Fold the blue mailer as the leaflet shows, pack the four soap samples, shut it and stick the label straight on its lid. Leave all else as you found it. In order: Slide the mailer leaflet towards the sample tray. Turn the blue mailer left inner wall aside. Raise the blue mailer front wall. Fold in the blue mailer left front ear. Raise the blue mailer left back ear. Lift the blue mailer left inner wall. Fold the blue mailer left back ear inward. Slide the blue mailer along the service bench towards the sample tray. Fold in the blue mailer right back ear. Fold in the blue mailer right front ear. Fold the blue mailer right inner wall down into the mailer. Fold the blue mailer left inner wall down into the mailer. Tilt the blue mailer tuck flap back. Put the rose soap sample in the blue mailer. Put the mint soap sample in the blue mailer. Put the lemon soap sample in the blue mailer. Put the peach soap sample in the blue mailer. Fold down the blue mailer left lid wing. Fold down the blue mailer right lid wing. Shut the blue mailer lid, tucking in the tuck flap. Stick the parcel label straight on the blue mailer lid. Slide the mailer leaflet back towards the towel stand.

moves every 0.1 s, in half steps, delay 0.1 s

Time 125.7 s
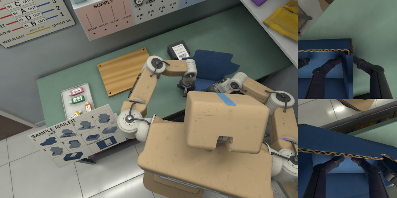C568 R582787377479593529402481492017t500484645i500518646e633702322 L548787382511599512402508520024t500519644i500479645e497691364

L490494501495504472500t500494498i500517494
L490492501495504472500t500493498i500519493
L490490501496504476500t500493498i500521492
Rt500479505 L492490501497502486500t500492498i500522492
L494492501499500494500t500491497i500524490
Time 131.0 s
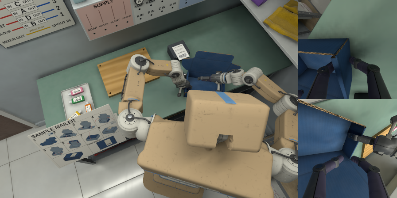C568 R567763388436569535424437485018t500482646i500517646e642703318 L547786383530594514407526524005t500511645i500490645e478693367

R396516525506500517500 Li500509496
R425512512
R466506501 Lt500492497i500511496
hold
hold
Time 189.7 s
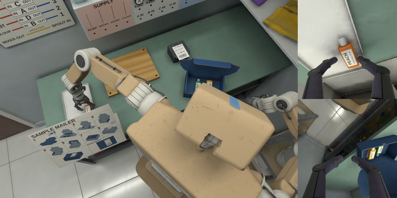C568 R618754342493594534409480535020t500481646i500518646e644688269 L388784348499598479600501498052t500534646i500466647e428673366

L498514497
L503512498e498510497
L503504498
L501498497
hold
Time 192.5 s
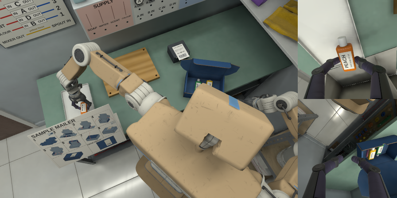C568 R618754342493594534409480535020t500481646i500518646e644688269 L390771347501597476600499501033t500525646i500476646e430662368

L632462495450456482500
L635468497450456489500
L637470499455454496500
L639474502458454501500
L639478506462454507500
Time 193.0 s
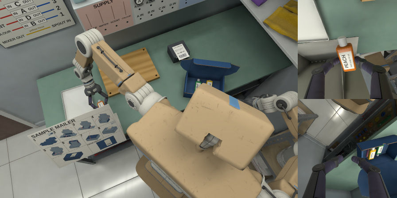C568 R618754342493594534409480535020t500481646i500518646e644688269 L423761346526580446592496538033t500525646i500476646e436652372

L635482511467456511500
L635486514474454514500
L634488517477454517500
L633490520481452519500
L634492521485450521500
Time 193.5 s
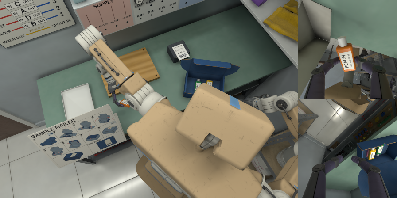C568 R618754342493594534409480535020t500481646i500518646e644688269 L459757349542568440568520570033t500525646i500476646e437650372

L637494525489448524500
L633496527492446524500
L631498531493442523500
L635500533497438525500
L630504533500438526500
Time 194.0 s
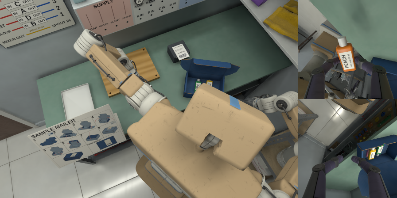C568 R618754342493594534409480535020t500481646i500518646e644688269 L494757357552573455524538589033t500525646i500476646e434655370

L631506535502436525500
L628506537504434526500
L627508540509430525500e572672535
L628508542511428524500e634666547
L625508539511430521500e682618555
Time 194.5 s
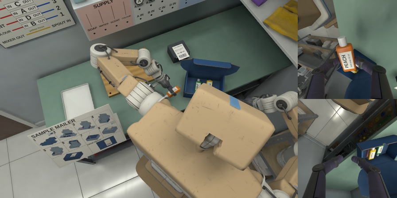C568 R618754342493594534409480535020t500481646i500518646e644688269 L528760368550585487462535585033t500525646i500476646e440685376

L618508536515434519500e702562554
L609508533516438518500e706498549
L609512533516436518500e718446537
L609514537518432517500e724416509
L579508535516448514500e668432485
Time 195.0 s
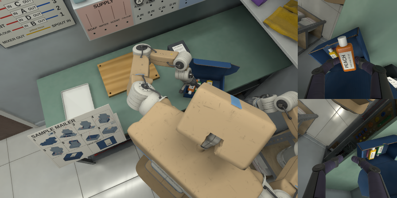C568 R618754342493594534409480535020t500481646i500518646e644688269 L558763378534592521417519552033t500525646i500476646e489697388

L532500517510474508500e579468486
Le520494494
hold
L496500500
L497498499500500500500
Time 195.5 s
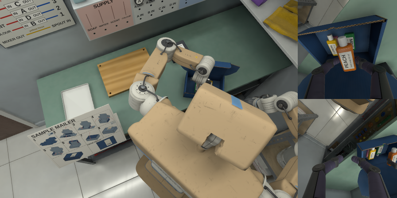C568 R618754342493594535409480535020t500481646i500518646e644688269 L568764383522591534406511532033t500525646i500476646e510688386

L498506501498500501500e498498501
L499528510490500504500e495494503
L502548518482500509500e499492503
L502560518476498511500e506498498
L502556511476500511500
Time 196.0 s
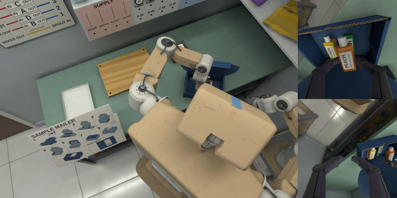C568 R618754342493594534409480535020t500481646i500518646e644688269 L568770385519594528405510531033t500525646i500476646e510687387

L500542504
L499526498
L498514497500500500500
L498506497
hold
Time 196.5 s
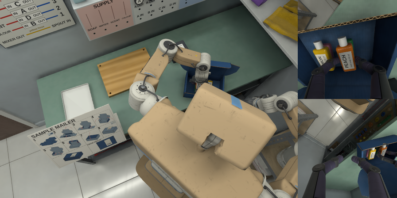C568 R618754342493594534409480535020t500481646i500518646e644688269 L568781387514597518405508530033t500525646i500476646e511690385

hold
L499496498
hold
R510492496506500494500 Lt500490497i500515496
R543476494520500480500e532486461 L499494498t500498499i500504499
R575460491536500467500e550486430 Lt500502500i500499500
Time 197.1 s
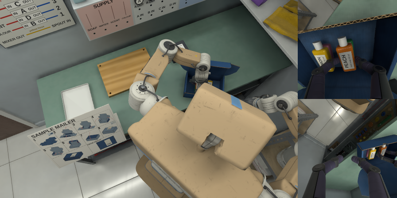C568 R619754342494593536408481535020t500481646i500518646e644688269 L568781387514597518405508530033t500525646i500476646e511690385

R585452489545500462500e549504412 L500494496t500503500i500497500
R575458488540500465500e538522414 L500486496503500498500t500503500i500496500
R544474491524500478500 L498456494512500492500
R516490495 L496430490520500490500
L494420483524502489500t500501500i500498500e507458507
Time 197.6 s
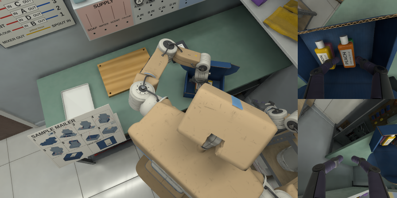C568 R638744341517577562405496531020t500481646i500518646e654689251 L569777386516596521405509530042t500529646i500471647e510688386

L493430478522502491500e519448504
R499498498 L496456483
Lt500501500
hold
L497498499500500500500
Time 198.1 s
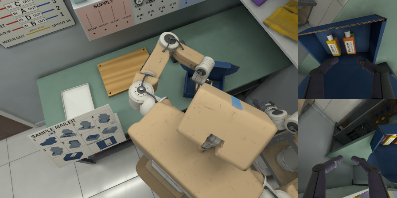C568 R638744341518576562405497531020t500481646i500518646e654689251 L568764383523591534406511533044t500531646i500470647e512680387

hold
hold
hold
hold
L496498498
hold
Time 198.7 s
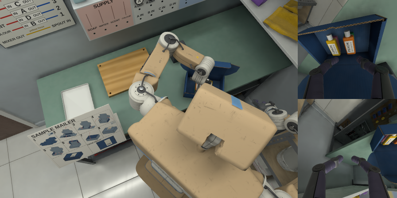C568 R638744341518576562405497531020t500481646i500518646e654689251 L568764384523591534406511533045t500531646i500470647e512680387

hold
L498498497
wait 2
B500500505
B499499518
B498499534
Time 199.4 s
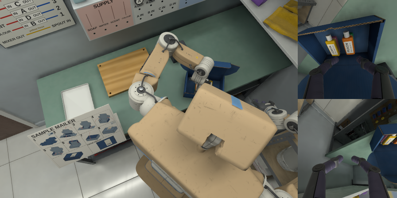C568 R637744342517576562405497530020t500481646i500518646e654689251 L566764384522591534406511532045t500531646i500470647e512680387

B497498548
B497498560
B496498568
B496498574
B496497572
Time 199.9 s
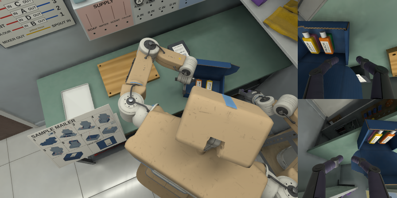C568 R620744359504576565401497511020t500481646i500518646e655689272 L543764386515591538401511512045t500531646i500470647e490680380

B496497569
B497498559
B498499547
B498499532
B499499516
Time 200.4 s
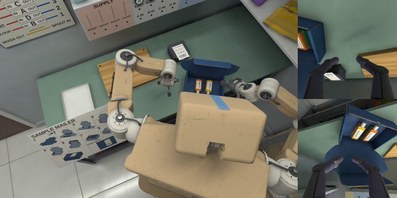C568 R599744374491576564401497489020t500481646i500518646e651689297 L517764384507591540401511491045t500531646i500470647e466680365

hold
hold
hold
hold
hold
R500504498e496520499 L500504498e496524499
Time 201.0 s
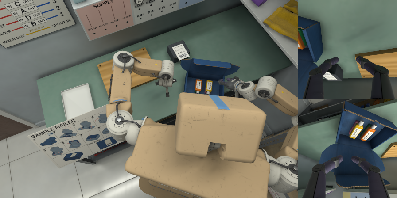C568 R597744375490576564401497488020t500481646i500518646e650689300 L515764383506591540401511489045t500531646i500470647e463680363

R500520498e494546497 L500520498e491556495
R498538498e491568495 L498538498e491578493
R498550498e491578495 L498550498e493582493
R500550498e491576495 L500552498e498572496
R499546496e494570497 L500546498e500556500
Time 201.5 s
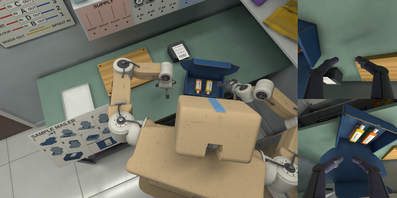C568 R597750375490576564401497488020t500481646i500518646e649701299 L515770383506591540401511489045t500531646i500470647e462694362

R500536498e492562499 L500536498e502542502
R500526498e492552503 L500524498e502532504
Re494534503
hold
hold
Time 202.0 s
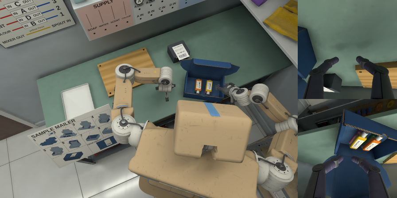C568 R597761375490576564401497488020t500481646i500518646e648716299 L515781383506591541401511490045t500531646i500470647e462704362

hold
hold
hold
R502496500500498500500
R510494503502494502500e523478491
R525490505504490503500e546456478
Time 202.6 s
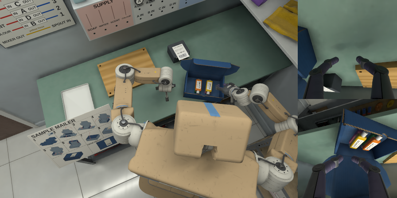C568 R597760375489576564401497487020t500481646i500518646e647716299 L515781383506591541401511489045t500531646i500470647e462704362

R541484507509484507500e560440464
R554472509513480510500e566436449
R560460509520480512500e563436440
R559452505522482511500e553442439
R548456500521486509500e538462447
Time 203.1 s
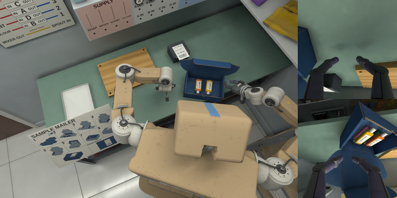C568 R608756378476569568404493474020t500481646i500518646e662701289 L516781383506591541401511489045t500531646i500470647e462704362

R534468498515490506500e524476463
R514484498e508488487 L498498498
hold
R498498498502500500500
hold
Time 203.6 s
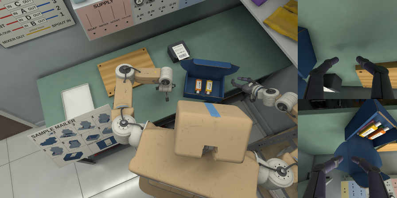C568 R615749378468561573406492466020t500481646i500518646e667695281 L516781383506591541401511489045t500531646i500470647e462704362

R500496498t500495500i500505500 L500494498500502500500t500496500i500505500
R509498505507492505500 L500468500502522498500e472466506
R518498514515482508500 L502438504501544494500t500496500i500505500e442438505
R524496515521478509500t500499500 L505424509503558492500t500496500i500504500e425444495
R526496517524478511500 L508424515507560493500t500498500i500503499e424460489
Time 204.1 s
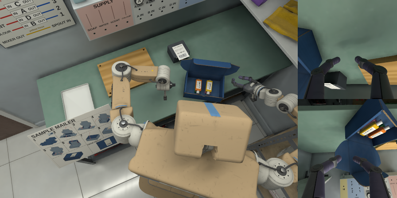C568 R616749379464557574408491462028t500477646i500522646e668697279 L516777384511591540401512500038t500528646i500474647e457698363

R527496519524478511500 L509424525513560492500t500493498i500510497
R527498519524478511500 L514428530517558492500t500499500i500503500
R526496517524478511500 L519438540521556489500t500494499i500509498
R526498517524478511500 L524448547523556489500t500502502i500496502
R525496519524476511500 L525454555527554487500t500502501
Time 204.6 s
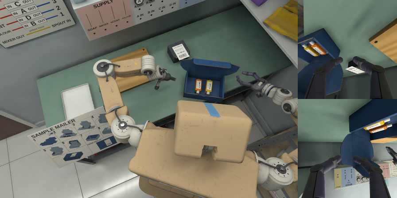C568 R623749384445538574418492443030t500476646i500523646e667703278 L520758390537585537415515550025t500522645i500481645e440690359

R525496519521478509500 L523460558529552486500
R525496519521478509500 L522462564532550486500
R524496517522478511500 L520464566532548486500
R513498508515486508500 L511478543523530489500
L504490516511512495500
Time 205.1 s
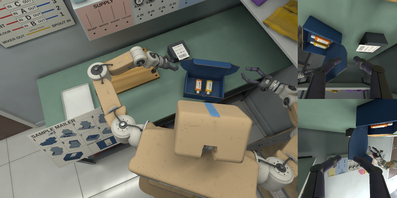C568 R630748390426516565434499425030t500476646i500523646e657711291 L528746407564570532453503588030t500524646i500477647e435692357

L500496498
hold
hold
hold
R498496498
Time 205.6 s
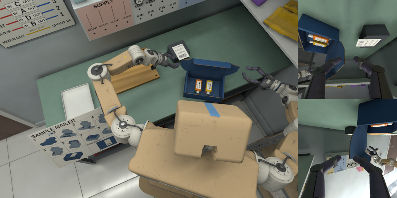C568 R631748390424513564436500424030t500476646i500523646e654712294 L528745409567567532458500591030t500524646i500477647e435693357

R496496499 L498498498
hold
hold
hold
R467496508t500506500i500496500 L532504498498502500500t500495500i500505500
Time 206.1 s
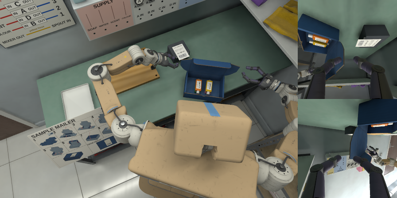C568 R630748391424513564436500424030t500476646i500523646e654712294 L528745409567567532457500590030t500524646i500477647e434693357

R436498518 L562508498e558502525
R430500521t500506500i500496500 L570508497t500495500i500506500e562502524
R445500515t500506500i500496500 L556504497t500495500i500506500e551502518
R469496506t500506500i500496500 L531502494t500495500i500506500
R486494500t500506500i500496500 Lt500495500i500506500
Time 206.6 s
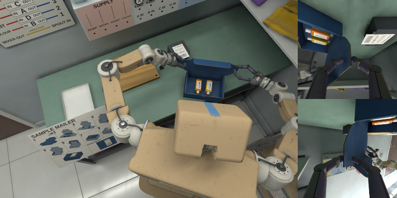C568 R618749395424513564436500424018t500484646i500518646e652713295 L541748409567567530458501591017t500517646i500484647e445693361

Rt500506500i500496500 Lt500495500i500506500
Rt500506500i500496500 Lt500495500i500506500
Rt500506499i500496500 Lt500495500i500506500
Rt500500499i500495500 Lt500498499i500505498
R497498494498502498500i500498500 L499498496500498500500t500493497i500512494
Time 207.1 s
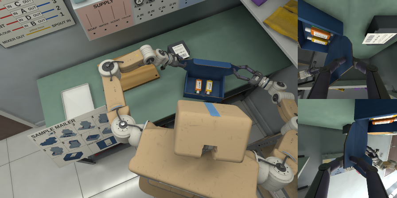C568 R617748396424513564435500424003t500493646i500513646e652713296 L542748409567567531458501591005t500511647i500490648e446693361

R495498491498504498500t500506498i500494498 L499498494500496500500t500489494i500519490
R494498485500508500500t500513495i500489494 L498498488500494500500t500488494i500520489
R494498483502512500500t500515493i500483491 L498496486502490500500t500488494i500520490
R494496481500514500500t500513494i500482491 L500496482502488500500
R492496481500514500500 L500496482500488500500
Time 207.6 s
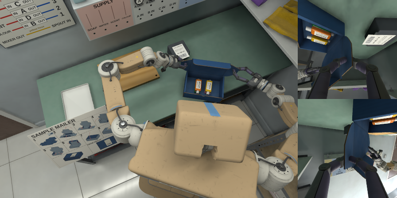C568 R616749393429514569431501428000t500494645i500510646e656713291 L542748407566567534454500589001t500509645i500492646e445694361

R487496479500516500500 L503498479500488500500
R483496480500516500500i500483492 L505498477500486500500
R479496480502518500500 L511496476500484500500
R474496483502518502500 L515496476500484498500
R472498483500518502500 L519498473500484498500t500487494i500515492
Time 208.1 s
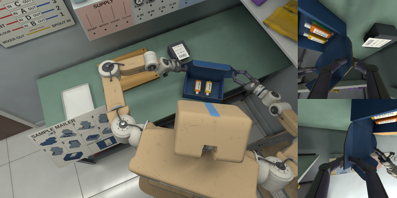C568 R614749389440514579420501440000t500494646i500509645e661714281 L543748402560567542443500582000t500510645i500495645e446694361

R467498482500518500500i500486494 L521498473500484500500
R466498484500520500500 L523498475500484500500
R464500488500520502500 L525500477500484500500
R465502490502520500500 L524502479500484500500
R465504490502518500500 L524502479500484500500
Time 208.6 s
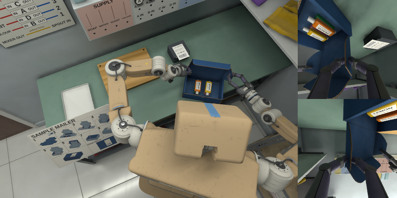C568 R608749386455514588411500455000t500495645i500509646e662717276 L548748397554567551431500573000t500509645i500495645e453695363

R466506488500514500500 L521506477500490500500
R472510485i500483492 L519508473500494500500
R477516479500502500500 L512514470
R483522474e495510495 L506520467
R484528472 L503528463505504493500
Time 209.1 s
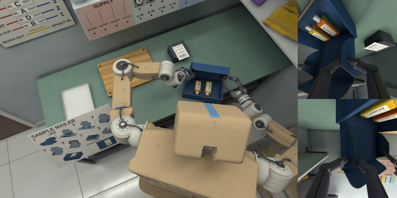C568 R603751382464513592407500464000t500496645i500511647e660722275 L551750392550567556425500566000t500509644i500493647e462696364

R486532471 L503534463512504486500e470546488
R487530477 L502532468516504484500t500489496i500519490e462546485
R488524483 L503526473514504484500
R490520487 L501522478514504484500
R490520487t500510496i500481490 L499524480516504484500e486532488
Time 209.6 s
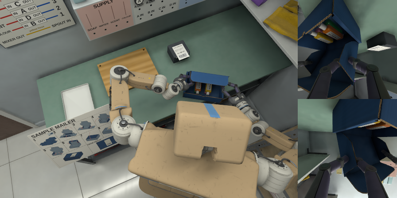C568 R602757376464513592407500464000t500496645i500512647e660725271 L550756385556554563425501567000t500509645i500492647e455705361

R490518487 L496524484516504484500e502538488
R493518489 L494524487518504484500e518550486
R493514493 L495516491515502488500
hold
hold
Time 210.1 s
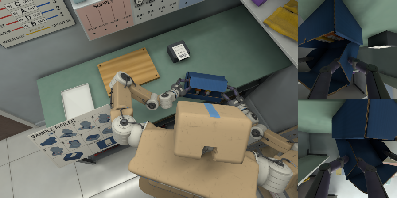C568 R602761373464514592407500464000t500496645i500511647e659727270 L549761383562539568426501567000t500508644i500493647e455714358

hold
Rt500506497i500487493
Rt500501500i500497499 L500500498502502500500
R494500499t500498500i500501500
Rt500496500i500503500
Rt500492500i500506499
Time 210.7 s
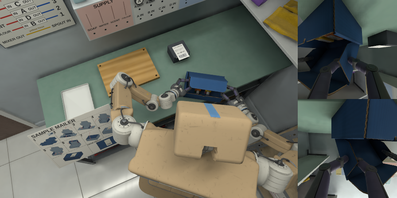C568 R601761373464514592407500463001t500495645i500513648e659727270 L549761383562538568426500567000t500508644i500493647e456715358

R496498501t500477500i500518499
Rt500465499i500525499 L501500496
Rt500465498i500519500
Rt500486500
Rt500502501
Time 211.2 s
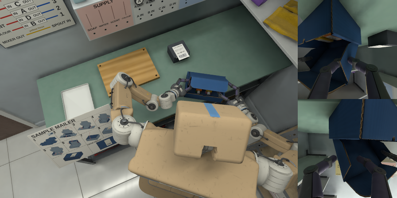C568 R601762373463514592407500463059t500459645i500535647e659727270 L549761383562538568426500567000t500508644i500493647e456715358

R499498496
R499500494t500505501
R503502479
R521502441 Lt500491496i500519489
R535494409495500505500
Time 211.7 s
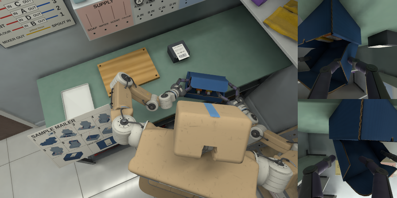C568 R601762372463514592407500463060t500461646i500538647e659727269 L549761383562538568426500567000t500508645i500493647e456715358

R529474408483498522500
R503458429469496542500
R458454455453494560500
R424454469442496570500
R414456477436498571500e510470529
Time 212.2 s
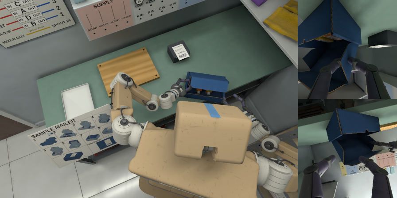C568 R603756353457522587412468465060t500461646i500538647e668716255 L549761383562538568426500567000t500508645i500493646e456715358

R415454481432500571500e507468543
R426456487432500567500
R431456497427502564500
R440458508423504558500
R450458520418508555500
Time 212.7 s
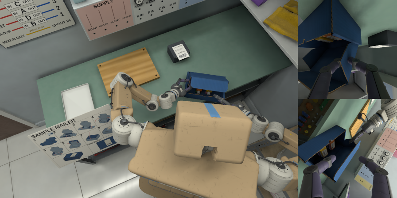C568 R583746348439537570451413503060t500462646i500538647e669709265 L549761383562538568426500567000t500508645i500493646e456715358

R460460535415510547500
R466462553412516537500e467444605
R471466572412526521500
R475468586414540507500
R479470587429556493500
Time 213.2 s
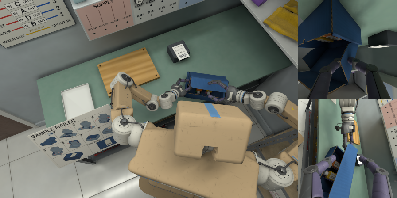C568 R572737359429555544490430571060t500462646i500538647e662697290 L549761383562538568426500567000t500508644i500493646e456716358

R484480579445562483500
R492514551472542485500
R501540520
R504534503 Lt500492497i500520489
hold
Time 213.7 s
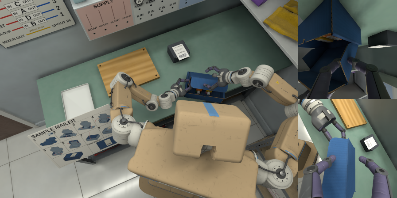C568 R570739375449576540517463591060t500462646i500538647e644687309 L549761383563538568426500567000t500508644i500493646e456716358

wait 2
R500498498500500500500
Lt500492497i500518490
Lt500496499i500509496
Lt500501500i500499500
Lt500503500i500497500
Lt500505500i500496500
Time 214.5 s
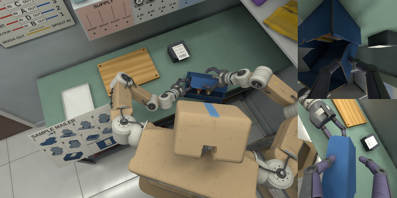C568 R570741376449576541517462591060t500462646i500538647e644688309 L549761383563538568426500567001t500509645i500491647e456716358

Lt500509500i500490499
Lt500509501
Lt500504501i500494500
Lt500501501
L499498494
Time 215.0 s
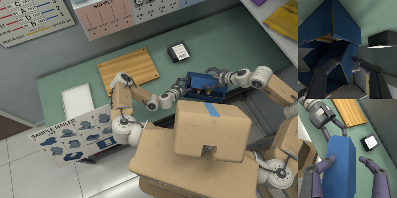C568 R570741376449576541517462591060t500462646i500538647e644688309 L549761383563538568426500568020t500519646i500482646e456716358

L497502490
L474502467494500501500e474520485
Rt500499500 L442500437488502502500e446528473
L426488457503502510500
L433474511527502521500i500501500e451510478
